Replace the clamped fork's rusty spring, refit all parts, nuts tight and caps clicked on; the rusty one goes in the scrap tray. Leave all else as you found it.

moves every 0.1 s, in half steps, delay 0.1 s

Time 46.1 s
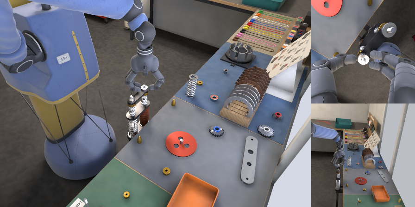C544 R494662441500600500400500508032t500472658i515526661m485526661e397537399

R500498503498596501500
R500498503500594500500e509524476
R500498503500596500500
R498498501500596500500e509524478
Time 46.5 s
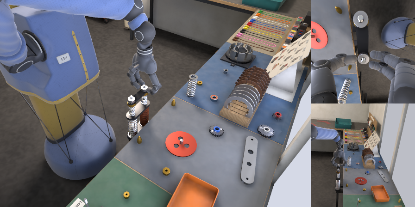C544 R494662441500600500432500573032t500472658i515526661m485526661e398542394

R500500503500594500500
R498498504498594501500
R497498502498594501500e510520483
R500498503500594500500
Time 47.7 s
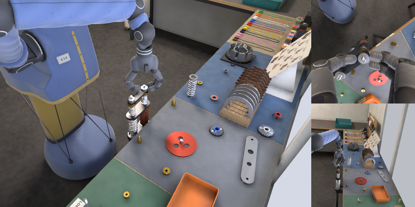C544 R494662441500600500599500514032t500472658i515526661m485526661e404556382

R499498506499568498500
R500498503500530500500
R500498503500506500500
hold
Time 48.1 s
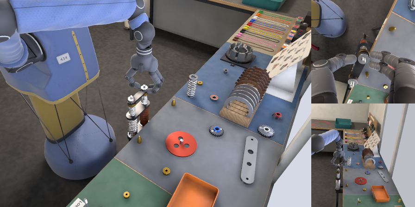C544 R494662442500600500596500473032t500472658i515526661m485526661e405558381

Rt500501500i500499499m500499499
Rt500505500i500494499m500494499
Ri500495500m500495500
Rt500504500i500495500m500495500
Rt500498500i500495500m500495500
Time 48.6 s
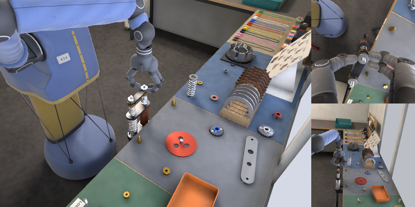C544 R494662442500600500596500474024t500475658i515522660m485523660e404558381

Ri500495500m500495500
Ri500500499m500499500
Rt500503499i500499499m500499499
Rt500506498i500497498m500497498
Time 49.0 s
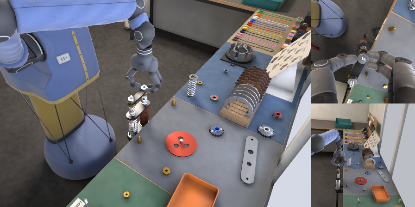C544 R494662442500600500596500474023t500474658i515519660m485519660e405558381

Rt500508497i500494497m500495497
Rt500504498i500496498m500497498
R500498503500486500500t500504498i500495498m500495498e494484512
R500498503500464500500t500504499e485464526
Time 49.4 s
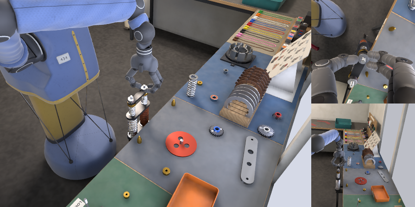C544 R494662442500600500597500475020t500477658i515519660m485519659e405558381

R498496504500438500500m500496499
R498496501500418500500t500505498i500494498m500495498e491480514
R498498501500408500500t500506497i500493497m500494497
R498498501500404500500m500494497e492482513
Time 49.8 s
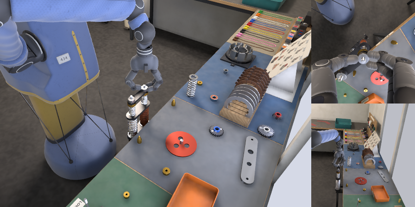C544 R494662441500600500597500526020t500477658i515519660m485519660e402551386

R498498501500404500500
R498498501500408500500
R498498501500412500500
R498498501500412500500
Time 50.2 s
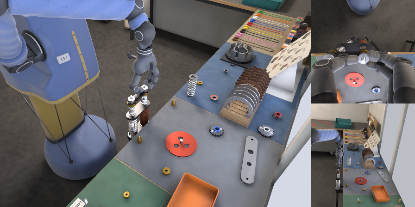C544 R494662441500600500556500583019t500477658i515519660m485519660e400548389

R498498501500408500500
R498498501500404500500
R498498501500406500500e494482519
R498496501500404500500
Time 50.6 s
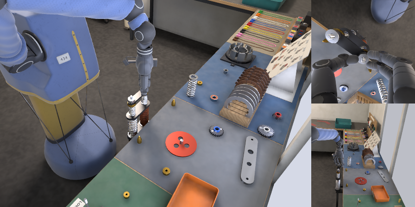C544 R494662442500600500489500599019t500477658i515519660m485519660e399545391

R498496501500404500500e493480520
R498498501500404500500
R498496501499406498500e494480522
R498496501500406500500
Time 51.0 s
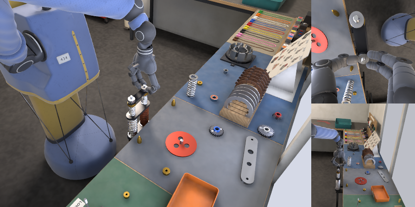C544 R494662442500600500425500566019t500477658i515519660m485519660e398540396

R498498501500404500500e494480525
R498496501502402499500
R498496501502402499500e492478526
R498496501500400500500
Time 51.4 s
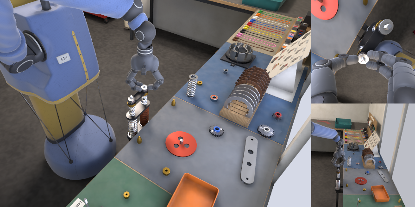C544 R494662442500600500400500499019t500477658i515519660m485519660e396535402

R500498503500400500500
R500496503502400499500e493482528
R500496503502402499500
R500496503502400499500
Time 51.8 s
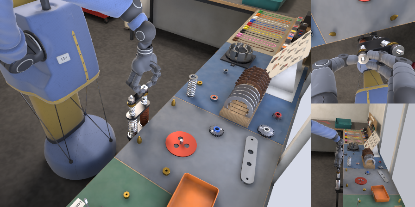C544 R494661442500600500428500430019t500477658i515519660m485518660e395530409

R500496503500400500500e495480534
R498498501500400500500
R500496503502400499500e495480536
R497496502502402499500
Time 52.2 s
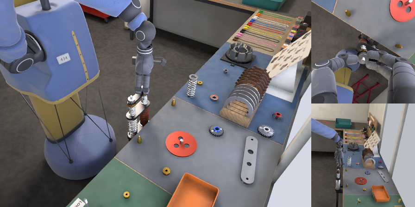C544 R494661442500600500497500400019t500477658i515519660m485518660e393525417

R497496502500402500500
R497498502500410500500
R497498502500448500500
R497498502500484500500
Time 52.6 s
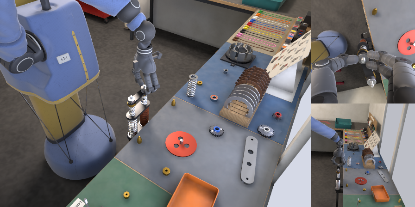C544 R494661442500600500561500420019t500477658i515519660m485518660e392521425

hold
hold
R498498504500506500500t500504499i500495498m500496498
R498498504500512500500t500501500i500499500m500499500e505512474
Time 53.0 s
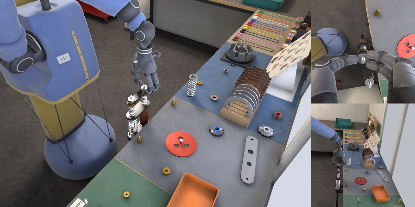C544 R494661442500600500563500422019t500477658i515519660m485518660e392521426

R500498503500526500500t500499500i500501500m500501500e510528443
R498498501500544500500t500497500i500502500m500502500e510532440
R498498501500568500500t500496500i500504500m500503500
R501498504500588500500t500496500i500506500m500506500
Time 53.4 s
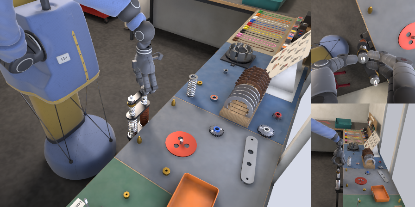C544 R494661441500600500541500409023t500474658i515520660m485520660e392525417

R502500506498598501500t500497500
R501498504498598501500t500499500e512522469
R501498504500598500500m500502500
R500498503500600500500t500501501e508524467
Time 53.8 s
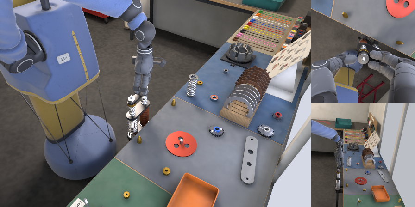C544 R494661442500600500468500405032t500471658i515526660m485525660e394530409

R500498500500600500500
R501498502498598501500
R500498503498598501500e512524473
R500498503498596501500
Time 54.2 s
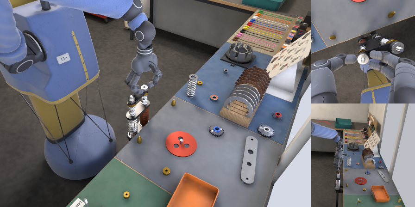C544 R494661442500600500411500453031t500472659i515526660m485526660e396535402

R500498503497596500500e511522474
R500500503499594498500
R500498503500594500500e508524474
R498498501500594500500
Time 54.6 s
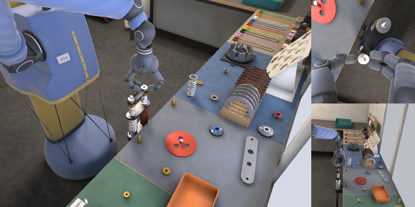C544 R494662441500600500403500525031t500472659i515526660m485526660e398540396

R500498503498594501500e510522480
R500498503498594501500
R500498503500594500500e509522478
R498498501500594500500
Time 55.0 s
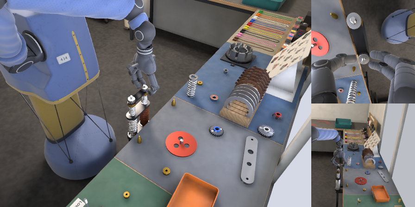C544 R495661441500600500444500583031t500472659i515526660m485526660e399545391

R497498502500594500500
R498500504500594500500e510524483
R498500504498594501500
R498498504498594501500e511520484
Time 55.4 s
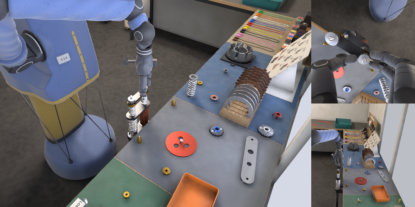C544 R494662441500600500514500599031t500472659i515526660m485526660e401549387

R500498503500594500500
R500498503500596500500e507522482
R500498503500594500500
R498496504498594501500
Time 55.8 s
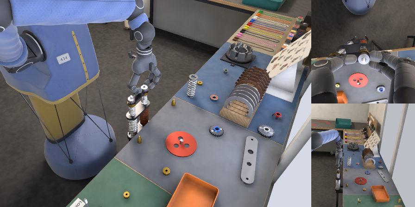C544 R494662441500600500576500564031t500472659i515526660m485526660e403554384

R499498506500594500500e510520487
R501500504500594500500
R501498504500596500500e508518487
R500498503498574501500
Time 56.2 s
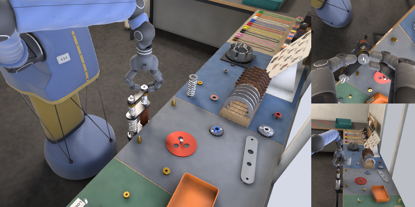C544 R494662442500600500600500498031t500472659i515526660m485526660e404558381

R500498503498534501500
hold
R498496504499500498500
hold
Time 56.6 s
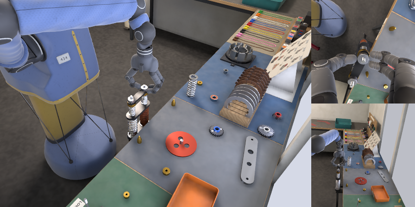C544 R494662442500600500596500473031t500472659i515526660m485526660e406559380

R500498503
Rt500506500i500495500m500495500
R500498503
Ri500495500m500495500
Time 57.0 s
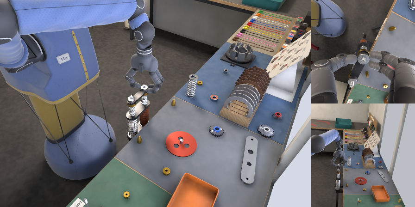C544 R494662442500600500596500474027t500475659i515524660m485524660e405559380

Rt500498500i500495500m500495500
Rt500498499i500498500m500495500
Ri500500499m500495500
Rt500502499i500498499m500499499
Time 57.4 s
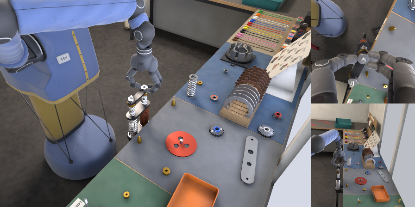C544 R494662442500600500596500474023t500474659i515520661m485519661e405559380

Rt500505498i500496498m500498498
Rm500497498
Rt500505498i500495498m500496498
R500498503500488500500e493490508
R500498503500466500500t500505498i500494498m500495498e484468522
R498496501500440500500t500506498e486468521
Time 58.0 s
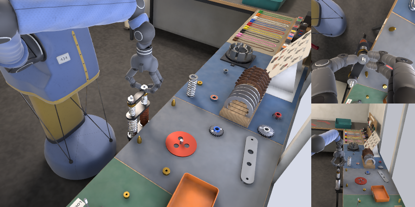C544 R494662442500600500597500477020t500476658i515520660m485518660e405558381

R498496501500420500500
R498498501500410500500t500506497i500493497m500494497e491484512
R498498501500406500500t500507497m500493497
R500498503500406500500i500492497e494482515
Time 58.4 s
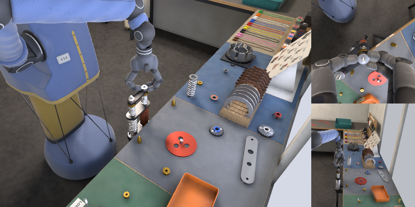C544 R494662441500600500594500533020t500476659i515520660m485519660e402552385

R498496501500408500500
R498496501500412500500
R500498503500412500500
R500498503498408501500
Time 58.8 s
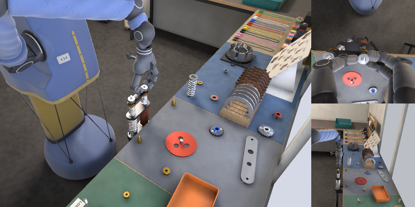C544 R494662441500600500551499586020t500477659i515520661m485519661e400548388

R500498503498406501500
R500498503500404500500
R498498501500404500500e495482516
R500498503500406500500
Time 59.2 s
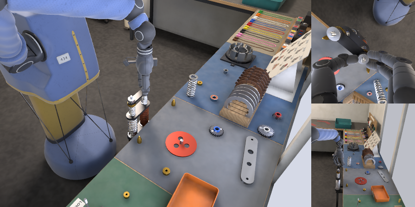C544 R494662442500600500481500598020t500477659i515519661m485519660e399545391

R500498503500406500500e494480522
R501496502500404500500
R500496503499406498500
R500496503499406498500e492480523
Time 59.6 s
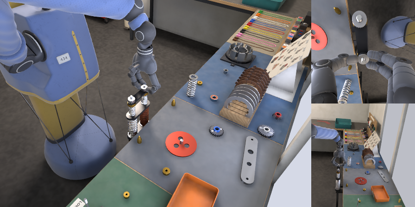C544 R494662442499600500421499561020t500477659i515519661m485518661e398540396

R500498503500406500500
R500496503500404500500e494478525
R500496503502404499500
R500496503502402499500e492478526
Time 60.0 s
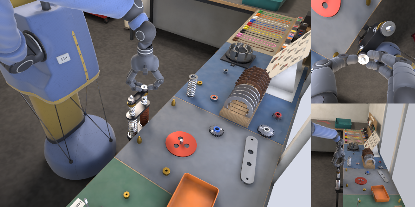C544 R494662442499600500400499493020t500477659i515519661m485518661e397535402

R500496503502402499500
R500496503499402498500
R500496503499402498500e494480532
R500496503502400499500
